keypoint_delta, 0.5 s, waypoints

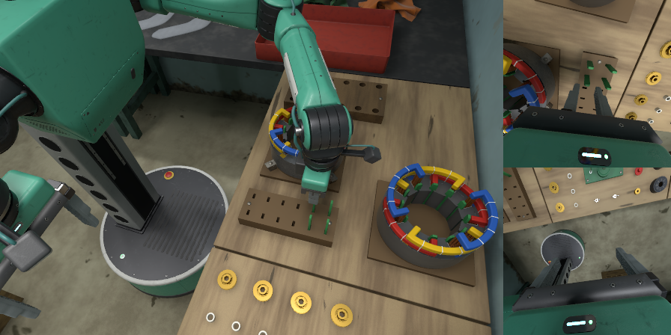R -278 368 137, 0 100 0, -32 0 -95, 110. L 84 610 364, -1 100 0, -31 0 -95, 29. Base. Camera 729, -8 81 58, 100 9 0

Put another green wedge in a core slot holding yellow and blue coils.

R500500500501500500501500500 L507531499506500519493500479
